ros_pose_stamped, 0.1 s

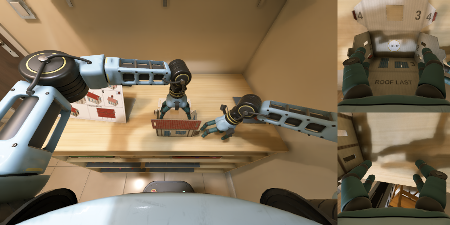R 372 -222 38, 0 24 -97, -2 -97 -24, 90, tips 19 -53 131, 19 53 131, -19 54 131, -19 -53 131. L 438 -33 115, 0 0 -100, -2 -100 0, 112, tips 19 66 131, 19 -66 131, -19 -66 131, -19 66 131. Base. Head 0 54. Camera 127 -1 555, 59 0 -81, 0 -100 0
right_pose: {position: {x: 0.3723, y: -0.2225, z: 0.0385}, orientation: {x: -0.992, y: 0.012, z: 0.001, w: 0.123}}
right_gripper: {position: 0.0898}
right_thumb: {thumb_x: 0.0186, thumb_y: -0.0532, thumb_z: 0.1312}
right_index: {index_x: 0.0186, index_y: 0.0528, index_z: 0.1314}
right_middle: {middle_x: -0.0186, middle_y: 0.0535, middle_z: 0.1313}
right_ring: {ring_x: -0.0186, ring_y: -0.0527, ring_z: 0.1314}
left_pose: {position: {x: 0.4379, y: -0.0327, z: 0.1154}, orientation: {x: -1.000, y: 0.011, z: 0.001, w: 0.002}}
left_gripper: {position: 0.1117}
left_thumb: {thumb_x: 0.0186, thumb_y: 0.0662, thumb_z: 0.1311}
left_index: {index_x: 0.0186, index_y: -0.0662, index_z: 0.1312}
left_middle: {middle_x: -0.0186, middle_y: -0.0662, middle_z: 0.1311}
left_ring: {ring_x: -0.0186, ring_y: 0.0664, ring_z: 0.1309}
base: {forward: 0.0000, left: 0.0000, turn_left: 0.000}
head: {pan: -0.001, tilt: 0.941}

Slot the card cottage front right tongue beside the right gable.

right_pose: {position: {x: 0.3721, y: -0.2211, z: 0.0371}, orientation: {x: -0.992, y: 0.012, z: -0.002, w: 0.126}}
right_gripper: {position: 0.0905}
right_thumb: {thumb_x: 0.0186, thumb_y: -0.0536, thumb_z: 0.1313}
right_index: {index_x: 0.0186, index_y: 0.0533, index_z: 0.1312}
right_middle: {middle_x: -0.0186, middle_y: 0.0534, middle_z: 0.1316}
right_ring: {ring_x: -0.0186, ring_y: -0.0531, ring_z: 0.1313}
left_pose: {position: {x: 0.4361, y: -0.0327, z: 0.0571}, orientation: {x: -1.000, y: 0.012, z: 0.000, w: 0.001}}
left_thumb: {thumb_x: 0.0186, thumb_y: 0.0660, thumb_z: 0.1312}
left_index: {index_x: 0.0186, index_y: -0.0657, index_z: 0.1311}
left_middle: {middle_x: -0.0186, middle_y: -0.0665, middle_z: 0.1312}
left_ring: {ring_x: -0.0186, ring_y: 0.0661, ring_z: 0.1310}
base: {forward: 0.0000, left: 0.0001, turn_left: 0.000}
